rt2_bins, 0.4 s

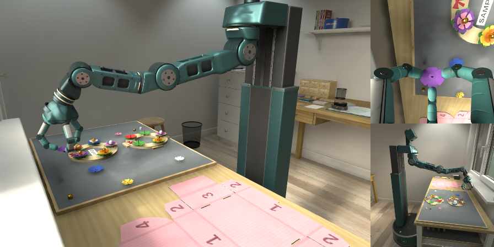R 736 -106 107, 0 0 -100, -90 44 0, 42, tips 0 -29 136, 25 15 136, -25 15 136. Base. Camera 892 741 416, -57 -77 -28, -81 59 0

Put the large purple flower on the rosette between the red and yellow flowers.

0 128 128 147 128 128 128 188 128 128 128 128 128 128 128 128 128 128 128 128
